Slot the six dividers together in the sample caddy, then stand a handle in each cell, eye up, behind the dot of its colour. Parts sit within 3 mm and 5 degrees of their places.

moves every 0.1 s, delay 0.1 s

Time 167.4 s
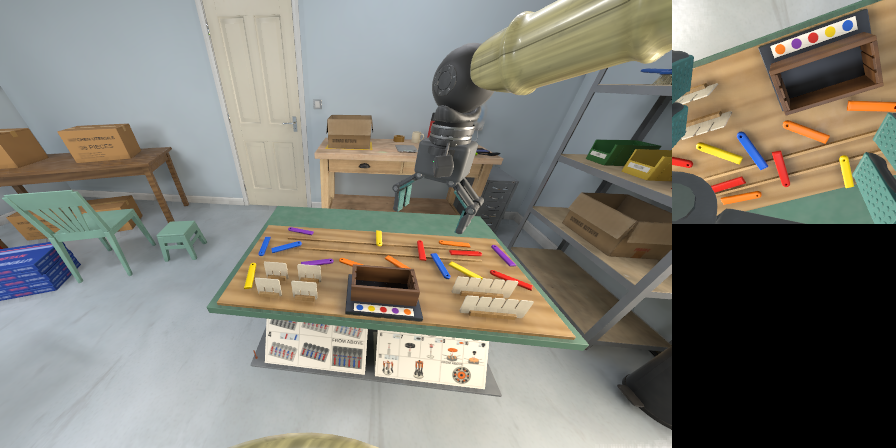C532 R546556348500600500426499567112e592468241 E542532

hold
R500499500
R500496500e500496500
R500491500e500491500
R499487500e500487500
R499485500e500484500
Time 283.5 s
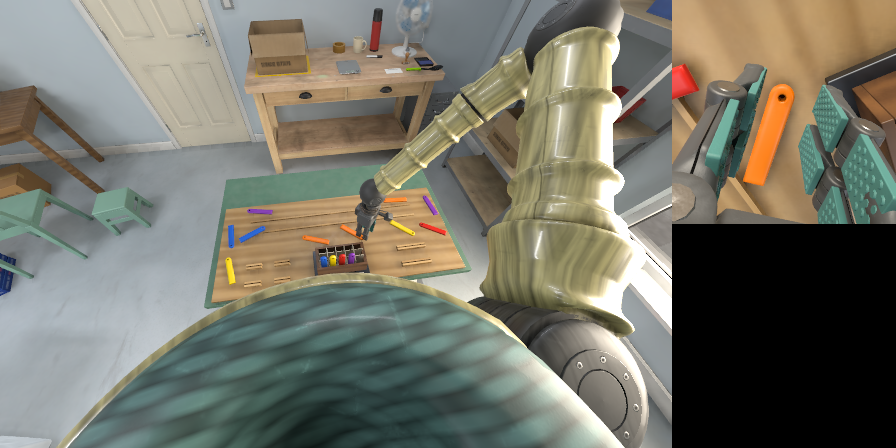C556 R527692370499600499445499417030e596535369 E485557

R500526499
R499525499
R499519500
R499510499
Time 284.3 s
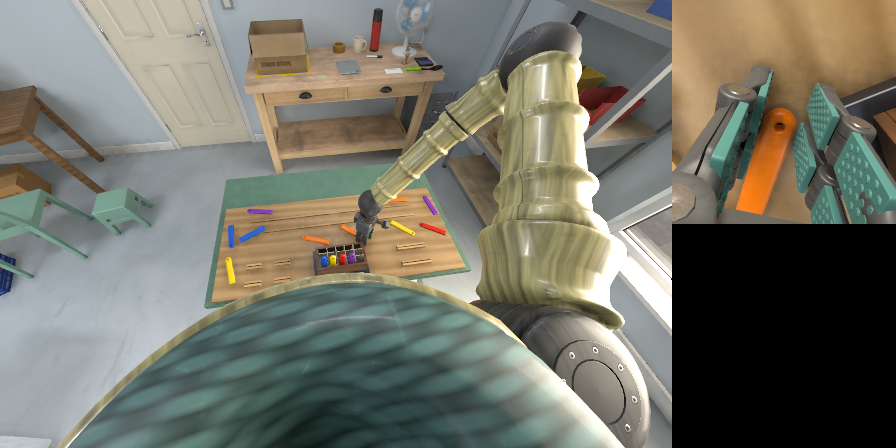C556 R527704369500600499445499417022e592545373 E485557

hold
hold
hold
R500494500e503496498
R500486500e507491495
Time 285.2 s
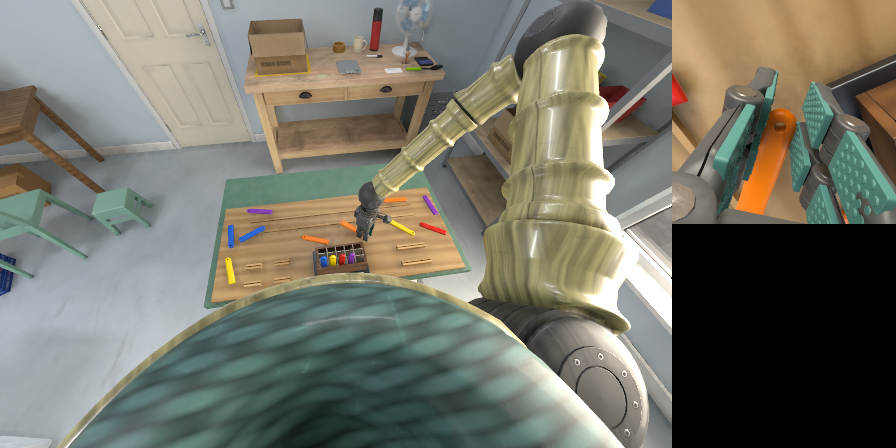C556 R527694369500600496443497418021e595537370 E485557

R496477497479511495500e508504498
R494476496475512493500e506511501
R491474494472513491500e499517505
R491471493469515488500e489518509
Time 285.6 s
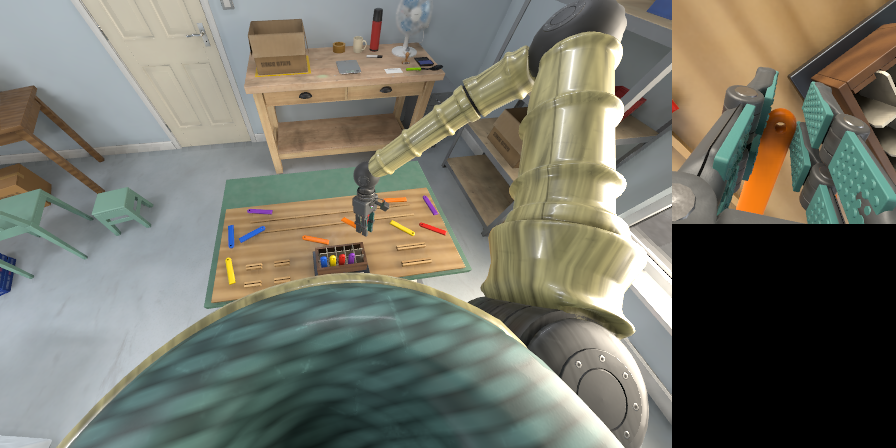C556 R525683368505594467430480431021e599537369 E485557

R490468494466515485500e479519513
R490466494464514483500e472520515
R490467494465512481500e468519515
R490468494466510480500e466523515
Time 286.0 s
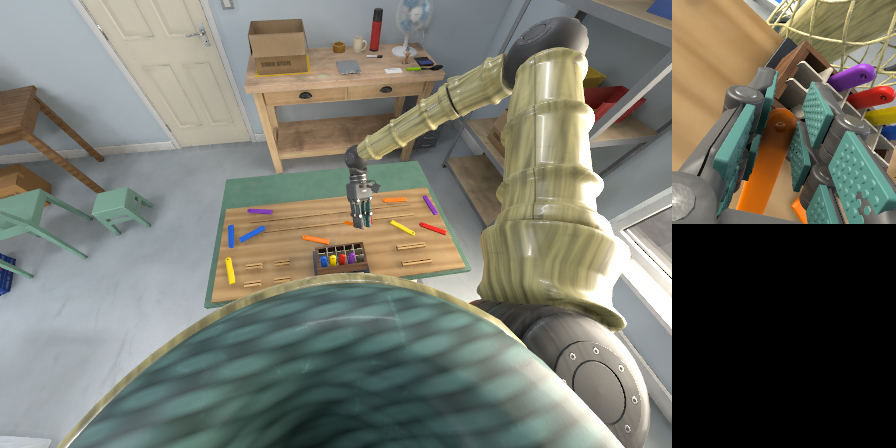C556 R522669365511566426413470461021e592544373 E485557

R491470491466508479500e468523513
R495476482469505480500e471522511
R499483475474502482500e481518507
R501490477482501487500e489514504
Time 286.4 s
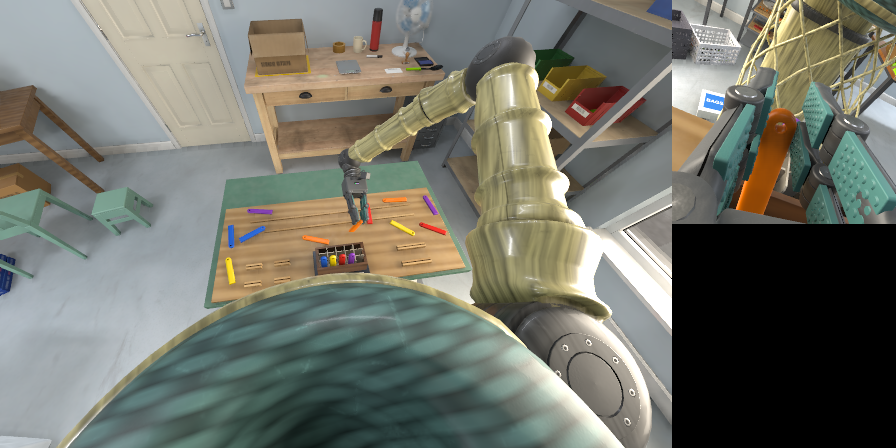C556 R519657361513521403402485483021e579553379 E485557

R502497483489501492500
R501499491494500496500
hold
hold
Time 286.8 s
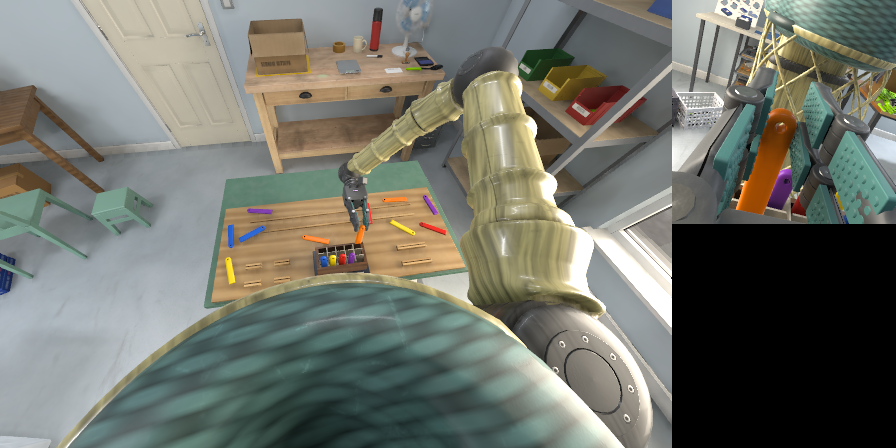C556 R519653354514500401401496486021e575557380 E485557

hold
hold
hold
R500501499
hold
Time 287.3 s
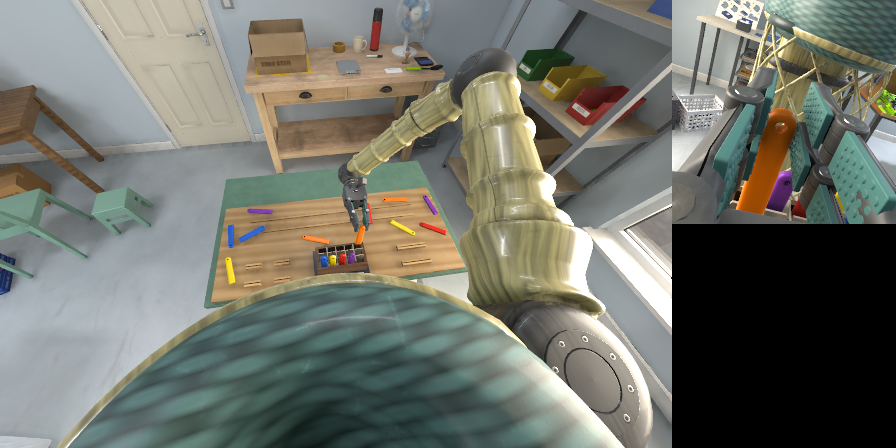C556 R519654353514500401401496486021e575557380 E485557

hold
R500500499
R500500494
R501500487
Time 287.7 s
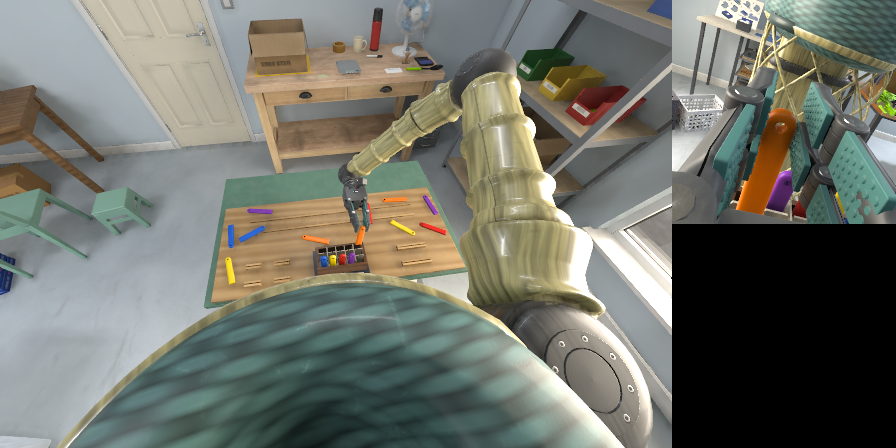C556 R520654353514500401401496486021e575557380 E485557

R503500478
R504502473
R503509477
R501518486e503514501
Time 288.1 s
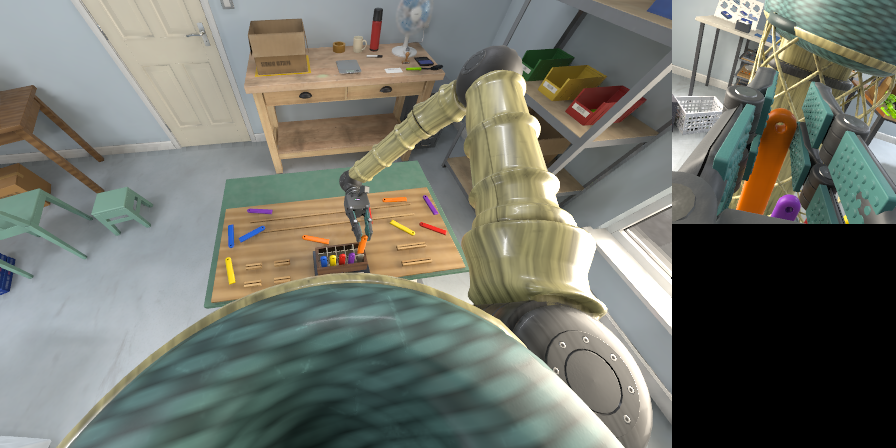C556 R521655343514499401401496486021e577556380 E485557

R500527494e497523503
R501533499
R500533500
R499529499
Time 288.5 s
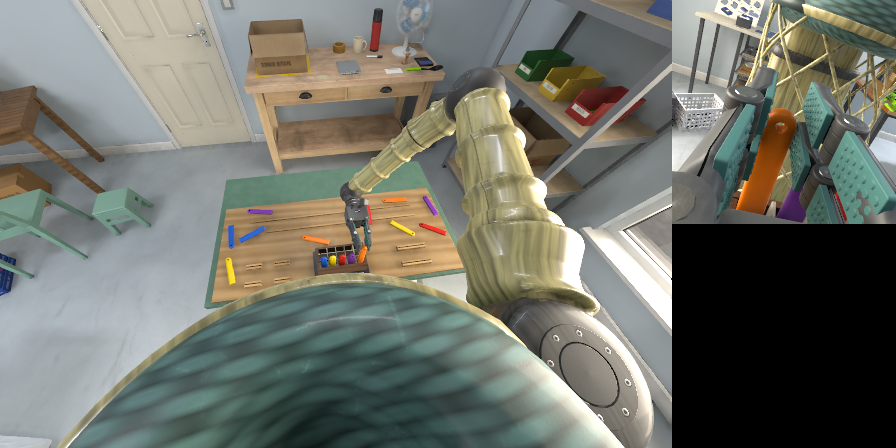C556 R521668341514499401401496486021e575565380 E485557

R499521499
R500514500
R500508500
hold
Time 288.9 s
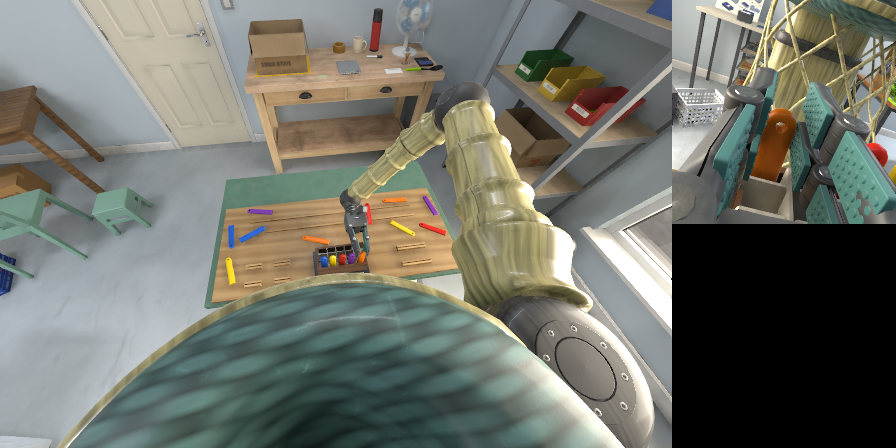C556 R521676341514499401401496486021e572573381 E485557

R500500499501500500500
hold
hold
hold
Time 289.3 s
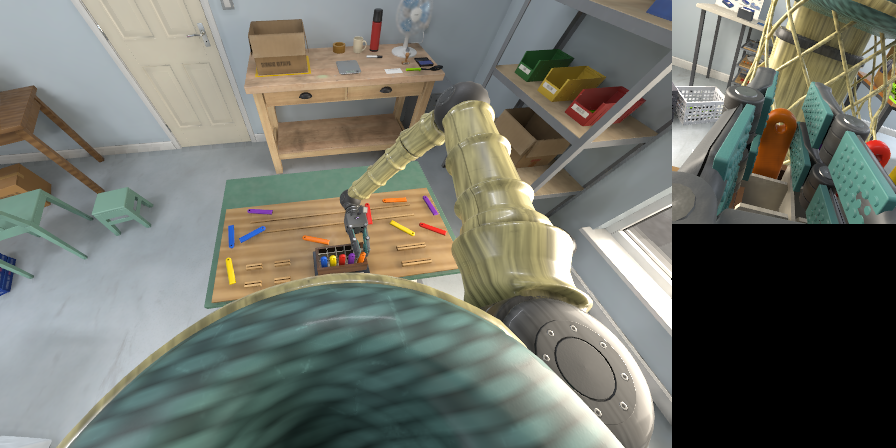C556 R522677341514500401401496486021e572573381 E485557

R499500500500500500510
R499500500500500500505
hold
R500500500
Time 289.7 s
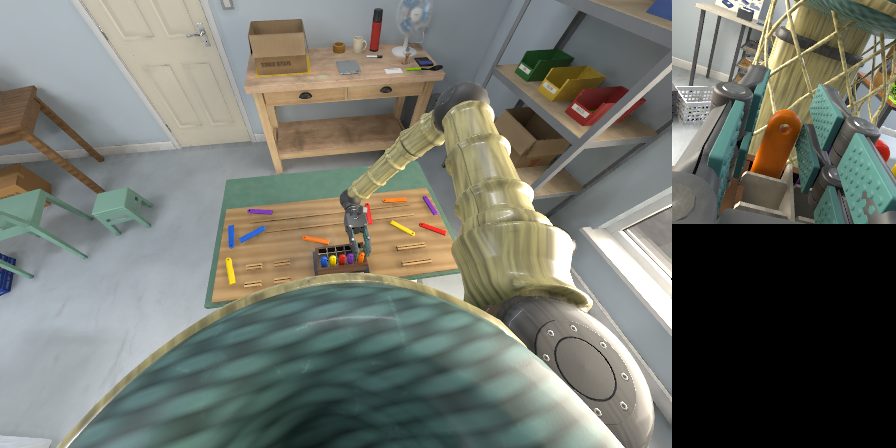C556 R521677341514500401401496486027e572573381 E485557

hold
hold
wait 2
R500493500e506496499
R500486500
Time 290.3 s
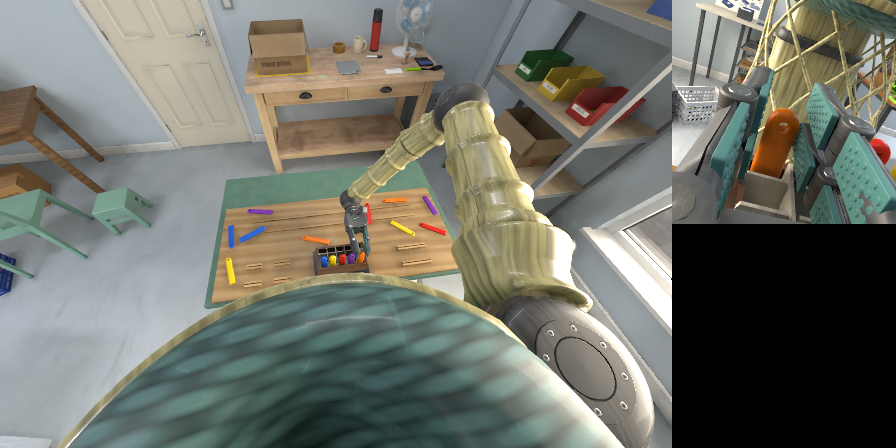C556 R521677341514500401401496486026e572573381 E485557

R500477500
R498474499500500501510
R492481502502500504500
R485493506505500509500
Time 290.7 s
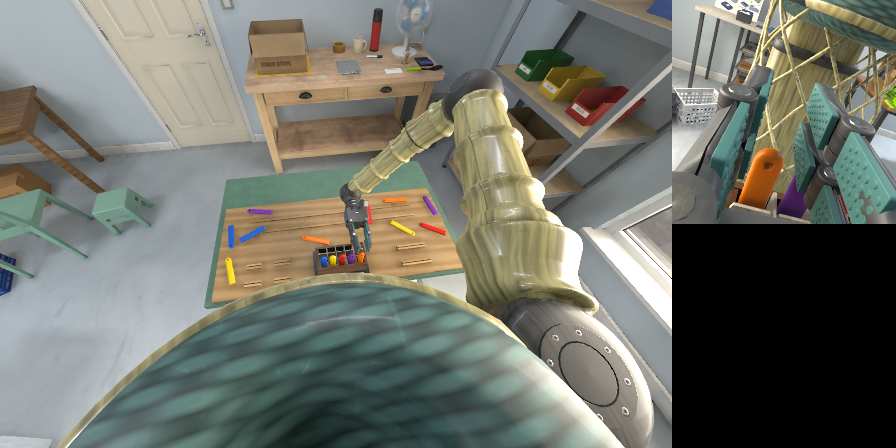C556 R521667341514501401401494486031e575566381 E485557

R472503512510498518500e499498500
R459509516514497526500e495501501
R450512519518494531500e489500502
R445513521520491534500e484501503
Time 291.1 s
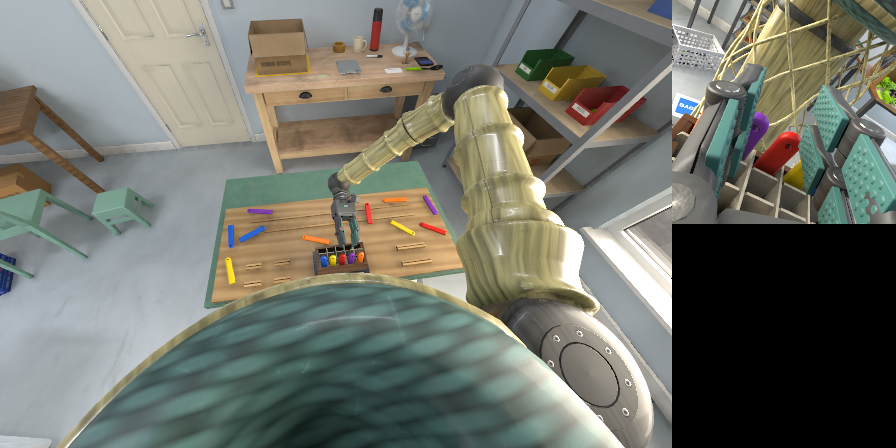C556 R507669347514522403408468480036e574564381 E485557

R442514523521488534500e481500503
R442514523521485533500e478500503
R442514523522482532500e475501503
R442513524522480530500e474497502
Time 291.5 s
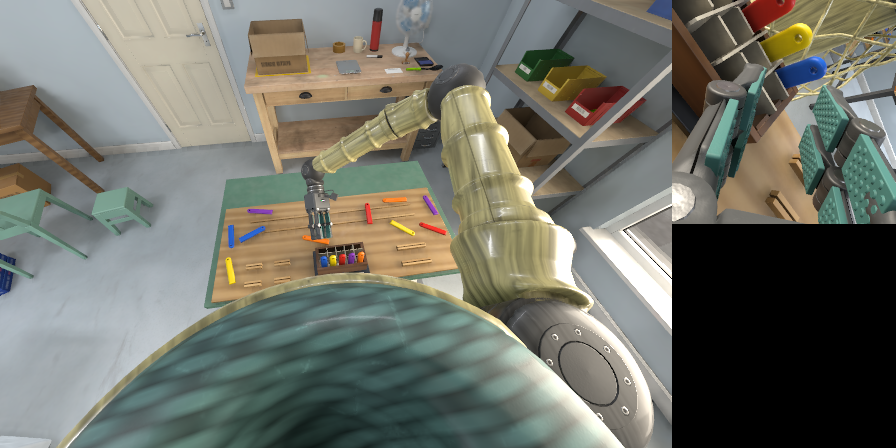C556 R482675357513556418440439449036e565565382 E485557

R442514524522477528500e468498502
R443514523523475526500e466495501
R442513524524473524500e462494500
R442513523524471520500e458494498
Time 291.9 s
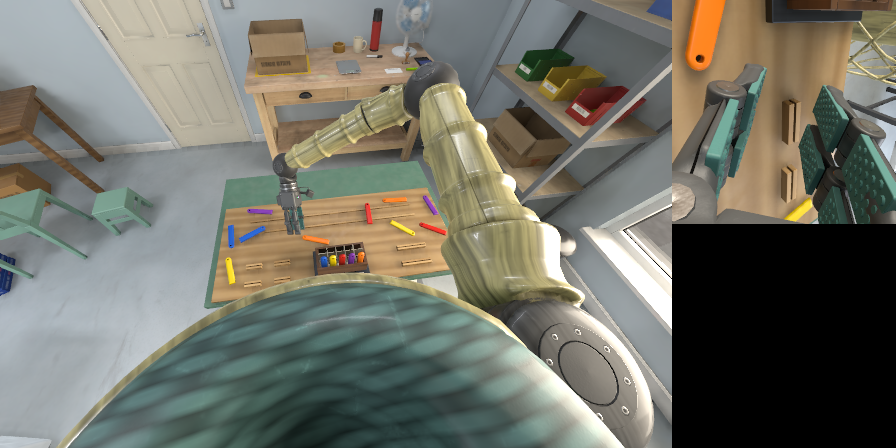C556 R457681368508584446490446416036e551564383 E485557

R441513524524469517500e452492496
R443513524524469514500e450492494
R448511522523471511500e455493493
R457510518520475508500
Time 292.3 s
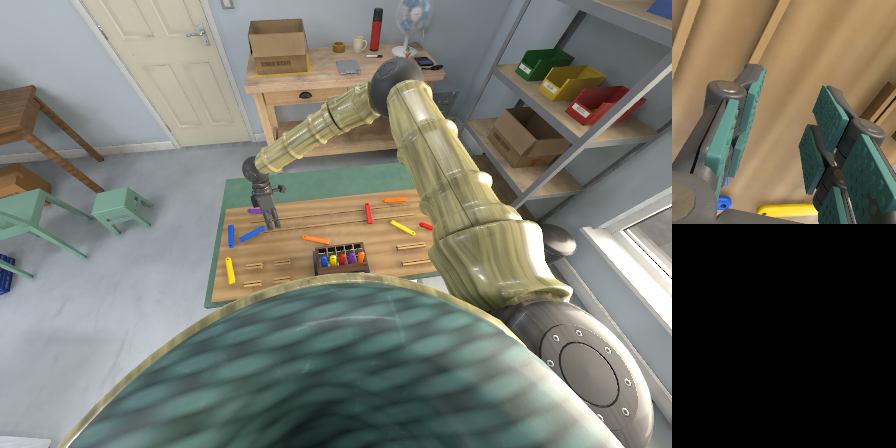C556 R433686378504598480540480411036e531561381 E485557

R469507513515482505500
R481505508509489503500
R492502504505495501500
hold
